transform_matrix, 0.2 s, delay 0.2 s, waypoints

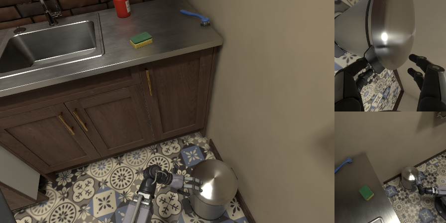R 484 334 381, 73 -33 -59, 54 -25 80, 85, tips 18 -51 147, 18 50 147, -18 50 147, -18 -51 147. Camera 324 18 1410, 13 64 -76, 96 -29 -7
matrix: 0.415 0.540 0.732 0.484 0.910 -0.247 -0.334 0.334 0.000 0.804 -0.594 0.381; gripper: 0.085; thumb: 0.018 -0.051 0.147; index: 0.018 0.050 0.147; middle: -0.018 0.050 0.147; ring: -0.018 -0.051 0.147

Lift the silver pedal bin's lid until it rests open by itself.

matrix: 0.418 0.405 0.813 0.484 0.908 -0.186 -0.375 0.334 0.000 0.895 -0.445 0.421; gripper: 0.084; index: 0.018 0.051 0.147; middle: -0.018 0.051 0.147
